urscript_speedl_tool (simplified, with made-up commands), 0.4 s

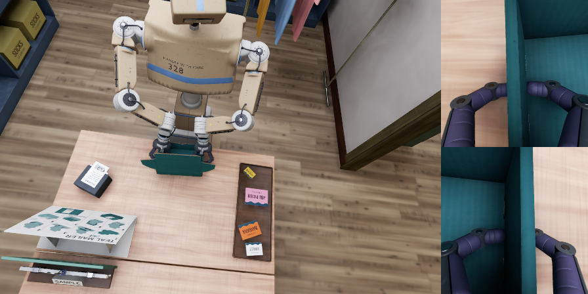R -175 1297 504, -20 83 -52, -98 -20 6, 5, tips 0 -19 127, 0 3 131. L 71 1290 496, 8 84 -53, -99 11 3, 9, tips 0 22 128, 0 -4 127. Base. Camera 1303, 11 90 42, 99 -13 0

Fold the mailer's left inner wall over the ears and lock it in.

right: speedl(in_tool([0.000, 0.000, 0.000, 0.00, 0.00, 0.00]), a=5)
right: rq_move(255)
right: set_thumb([0.000, 0.000, 0.000])
right: set_index([0.000, 0.000, 0.000])
left: speedl(in_tool([0.001, -0.001, -0.002, 0.00, 0.00, 0.00]), a=5)
left: rq_move(255)
left: set_thumb([0.000, -0.009, 0.001])
left: set_index([0.000, 0.013, -0.006])
set_base([0.000, 0.000, 0.000])
